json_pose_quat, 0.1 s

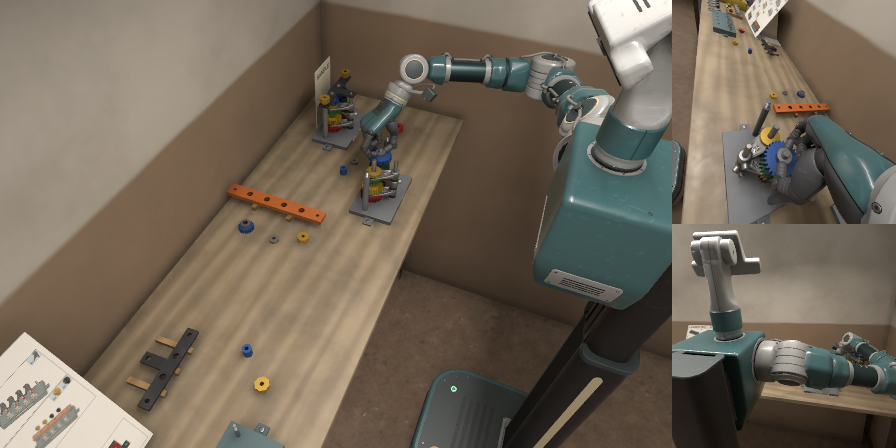R 490 -270 117, -15 15 -98, 64 76 2, 9, tips 17 30 106, 18 63 108, 6 45 63, -10 43 56, -22 41 51. Base. Camera 205 663 924, 27 -62 -74, -92 -40 0
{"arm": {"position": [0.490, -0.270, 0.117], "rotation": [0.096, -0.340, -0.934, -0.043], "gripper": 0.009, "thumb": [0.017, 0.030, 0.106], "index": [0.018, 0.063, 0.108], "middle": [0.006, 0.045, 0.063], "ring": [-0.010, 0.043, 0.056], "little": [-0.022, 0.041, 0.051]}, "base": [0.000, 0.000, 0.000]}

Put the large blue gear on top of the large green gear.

{"arm": {"position": [0.490, -0.270, 0.113], "gripper": 0.000, "thumb": [0.017, 0.033, 0.105], "index": [0.018, 0.060, 0.107], "ring": [-0.010, 0.044, 0.056], "little": [-0.021, 0.040, 0.052]}}
